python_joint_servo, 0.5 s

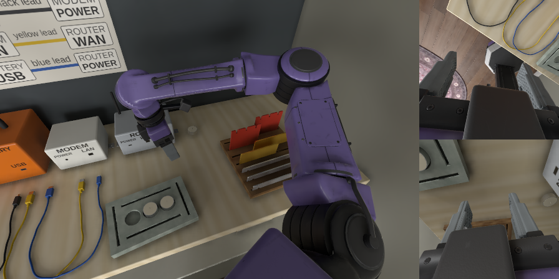R joints 120 46 66 105 -36 -117 20, 476 -230 119, -7 -20 -98, 95 -30 0, 58. L joints 157 32 33 76 2 -120 60, 511 297 334, 0 0 -100, 0 -100 0, 94. Torso joints 699. Base. Head -42 46. Camera 110 -54 556, 52 -47 -72, -67 -74 0
right.servo_j([2.087, 0.805, 1.148, 1.826, -0.626, -2.039, 0.347])
right.gripper.move(0.058)
left.servo_j([2.739, 0.556, 0.572, 1.328, 0.036, -2.090, 1.039])
left.gripper.move(0.094)
torso.move(0.699)
base.move(0.000, 0.000, 0.000)
head.move(-0.733, 0.802)

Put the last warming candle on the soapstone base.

right.servo_j([1.963, 0.920, 1.243, 1.462, -0.719, -2.019, -0.088])
left.servo_j([2.738, 0.556, 0.572, 1.329, 0.035, -2.089, 1.039])
